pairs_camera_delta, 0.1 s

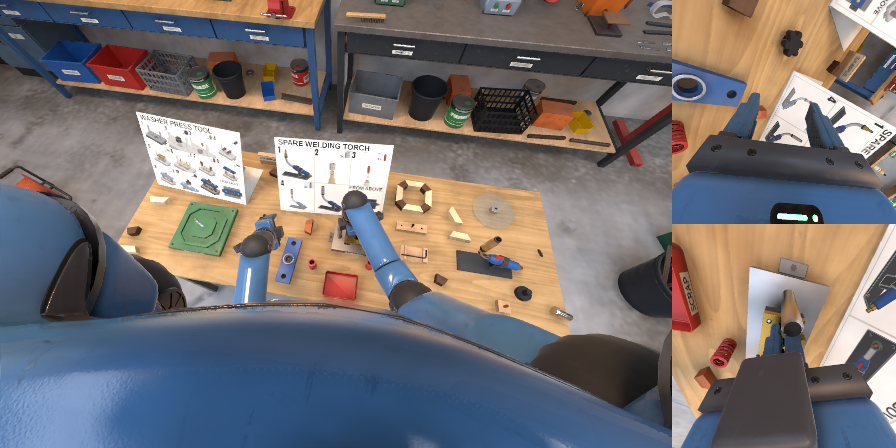R 54 35 937, -1 44 90, -23 -88 42, 9. L -213 9 869, -2 -24 97, -19 -95 -24, 65. Base. Camera 923, 0 -44 -90

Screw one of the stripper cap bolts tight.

R: position x=+0 y=+2 z=-2 rotation rx=+0.0 ry=+12.7 rz=+26.0 grip=-9 | L: position x=+0 y=+0 z=+0 rotation rx=+0.1 ry=+0.1 rz=+0.1 | base forward=+0 left=+0 turn_left=+0.0
